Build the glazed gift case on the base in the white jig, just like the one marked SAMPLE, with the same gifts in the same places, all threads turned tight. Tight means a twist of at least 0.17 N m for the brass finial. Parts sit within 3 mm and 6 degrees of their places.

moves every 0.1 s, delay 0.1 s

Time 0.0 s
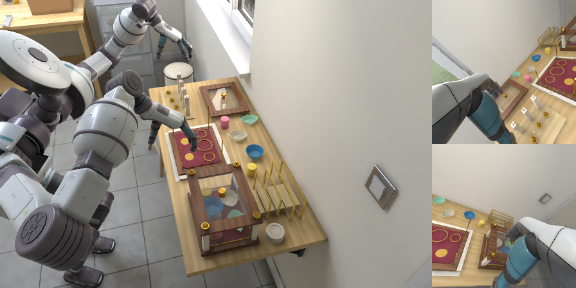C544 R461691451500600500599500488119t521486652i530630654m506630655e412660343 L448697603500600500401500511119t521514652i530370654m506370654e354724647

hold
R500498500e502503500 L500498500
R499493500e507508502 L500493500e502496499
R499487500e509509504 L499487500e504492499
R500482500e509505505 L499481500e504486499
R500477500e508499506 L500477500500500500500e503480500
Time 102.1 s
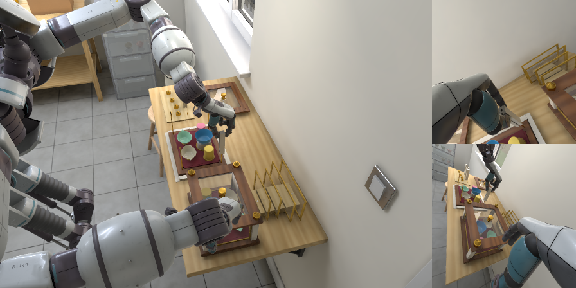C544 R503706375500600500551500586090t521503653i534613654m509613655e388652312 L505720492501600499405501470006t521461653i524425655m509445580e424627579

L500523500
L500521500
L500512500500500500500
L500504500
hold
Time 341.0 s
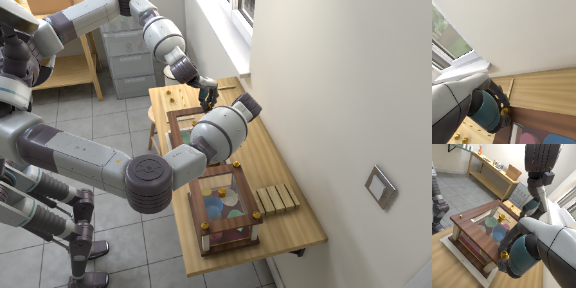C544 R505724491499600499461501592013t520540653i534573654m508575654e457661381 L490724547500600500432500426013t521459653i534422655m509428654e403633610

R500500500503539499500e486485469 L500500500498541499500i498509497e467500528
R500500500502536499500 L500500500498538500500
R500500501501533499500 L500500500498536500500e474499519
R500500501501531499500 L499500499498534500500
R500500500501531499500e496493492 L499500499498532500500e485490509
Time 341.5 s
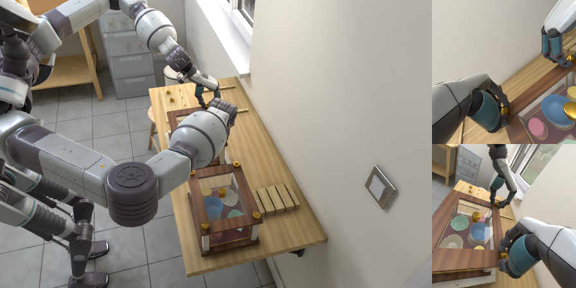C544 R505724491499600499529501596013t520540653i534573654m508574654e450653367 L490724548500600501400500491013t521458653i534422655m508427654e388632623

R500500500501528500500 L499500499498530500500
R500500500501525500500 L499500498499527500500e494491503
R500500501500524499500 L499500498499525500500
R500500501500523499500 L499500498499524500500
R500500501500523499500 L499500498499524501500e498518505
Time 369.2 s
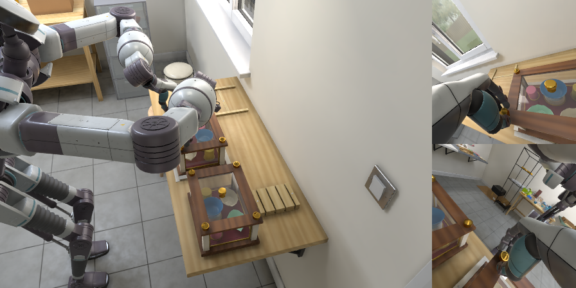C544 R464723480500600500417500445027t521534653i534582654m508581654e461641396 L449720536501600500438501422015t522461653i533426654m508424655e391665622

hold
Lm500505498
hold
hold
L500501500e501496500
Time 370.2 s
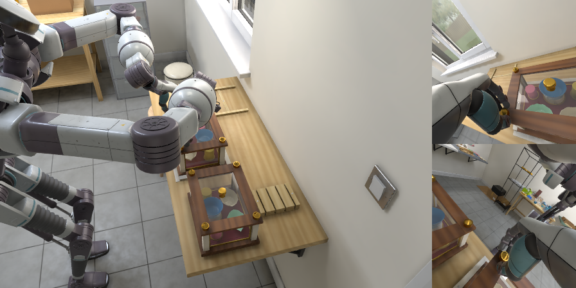C544 R464724480500600500417500445027t521534653i534582654m508581654e461642396 L450722536501600500437501422016t521461653i534426654m509424654e392661621

Le501493500
hold
hold
hold
R500500500500501500500t500501500i500499500 L500501500500501500500t500492498e500496501
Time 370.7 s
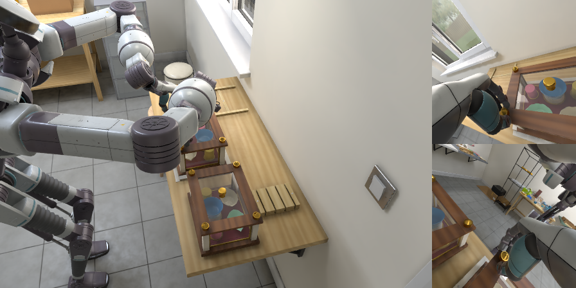C544 R464723480500600500417500445027t521534653i534582654m508581654e461641396 L450723536501600500437501422016t521461653i534426654m509424654e392659621

Rt500504500i500496500m501497500 L500503500t500491498i499503500m500506498e500492501
R500500500500502500500 L500502500500502500500e500489501
R500500500500503500500t500504500i500496500m501497500 Lt500490497i499503499e500488501
R500501500500504500500t500503500i500496500m500496500 L499501500500503501500t500491498
R501499500500505500500t500500501i500496500 L499501500500506501500t500489497i500504498m499507497
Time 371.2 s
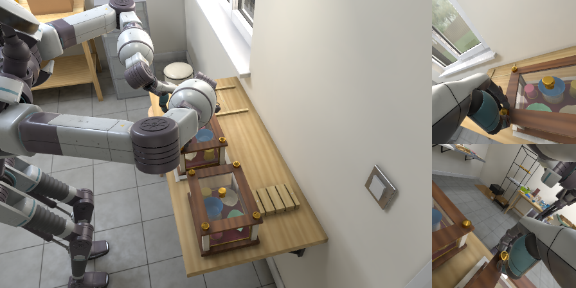C544 R464724480500600500415500448020t521538653i534577654m509579654e461642396 L450723536501600500435501424015t522461653i533426654m509424655e393654621

R500500500500512500500t500498500i500496500m500501500 L499501500499513500500t500491498i500503499m500506498
R500500500500521500500i499495500 L499501500499521500500t500490497i499504499m500507497
R501500500500533500500t500504499i499499499m500498499e493502475 L499501500500533500500t500489497i499505499
R501501499501542500500t501510498i499497499m499494499 L499501500500544500500t500487497m499508497
R501500499501546500500t501514497i499495498m499492498e486503459 L499501500499550500500
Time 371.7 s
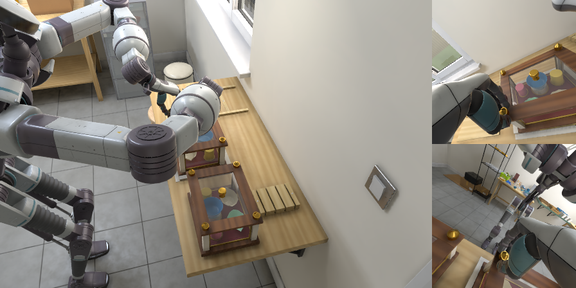C544 R465723480500600499401500485018t521539653i534574655m509579654e460643390 L450724536500600501410500456015t522460653i534426654m509424654e384652627

R500500500501546500500t501513497i499494498e484502458 L499501501498550499500
R500500500501542500500i499493498m500493497e483498461 L499501501498546499500
R501500500502538500500 L499501501498541500500
R501500500502535500500i498494498e482499465 L500501501498537500500
R501500500502531500500 L500501500498533500500e487491505
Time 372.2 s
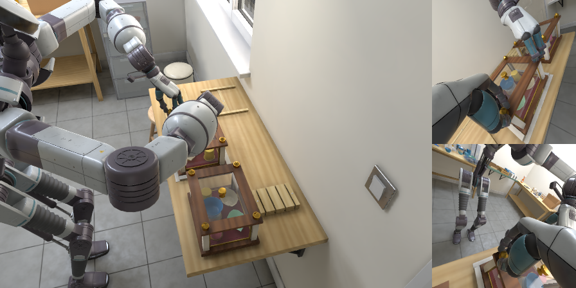C544 R464724480500600499419501559013t522542653i535574654m509577654e452643370 L449724536500600502407499537014t522460653i534427654m508424654e362648639

R501500500502528500500 L500501501498530500500e496480500
R501500500501526500500 L500501501498528500500e503475496
R501500500501526500500 L501501500499528501500
R501500501501527499500 L501501500499528501500
R501500501501527499500 L501501500499528500500t499488496
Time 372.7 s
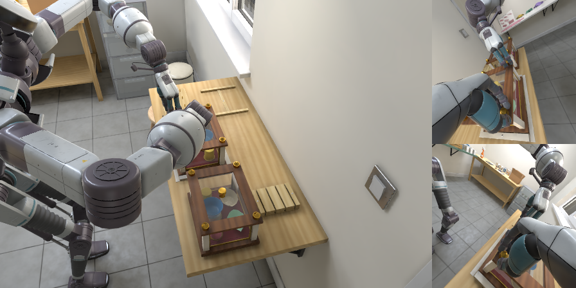C544 R464724480499600499459501591013t522542653i534574654m509577654e444640358 L449724536501600501441500581014t522460653i534427654m508425654e361640639

R502500500501526499500e489487487 L501501500500528500500
R502500500501525499500 L501501500500528501500e516510495
R502500500501525499500 L501501500500527501500
R502500500501525499500 L501500500500527501500
R501501500500525500500t499512496m500495499e495494495 L500501499500527501500e522507490
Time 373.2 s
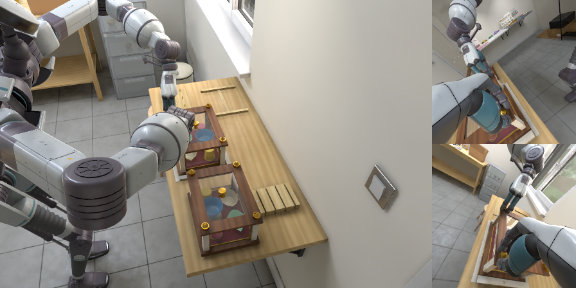C544 R464724480499600500507500600013t522541653i534574654m509576654e438632351 L449724536502600500488500599014t522461653i534428654m508425654e367645637

R501500500500524500500e496511491 L500501499500527501500
R501500500500524499500e496526489 L500501499501526501500e515504494
R501500500500525499500e497534489 L500500499501527501500
R501501500500530499500e500536495 L500501499501533501500e530501483
R501501499500536499500 L500501499501538501500
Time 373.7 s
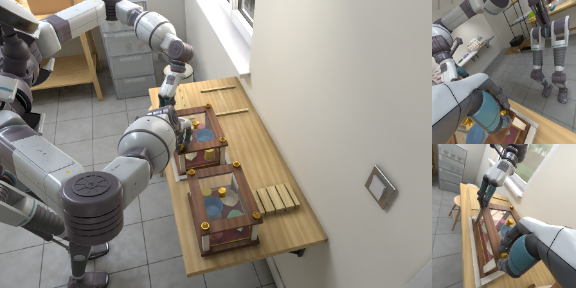C544 R464724480499600500551501586014t521541653i534574654m509576654e436639347 L449724536501600499538500593014t522461653i534429654m508426654e378648631

R502500500500540499500 L501500499502542500500t498486496i499501499e539499474
R502500500500543499500 L500501499502546500500
R502500500500545499500e526508535 L500501499502548501500e538497470
R502500499499546499500 L500500498502549501500
R501500499498542499500e528503546 L500500497502545501500e531494472
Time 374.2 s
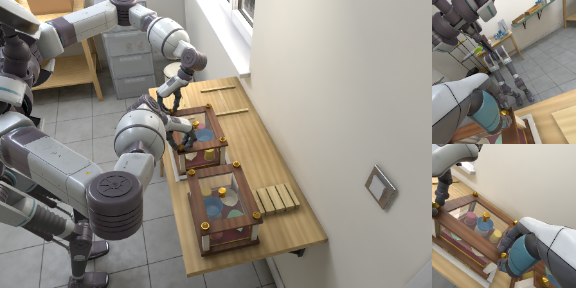C544 R464724480499600502597500525014t522540653i533573654m509575654e444649356 L449724537502600498593499536014t522461653i533428653m508426654e396649619

R501500499498533500500e523494542 L500500497502535500500
R501500499498522500500 L499500498502523500500
R501499499498511500500 L499500498502511500500
Lt496486496
R501500498t499514496i499496499m500497498
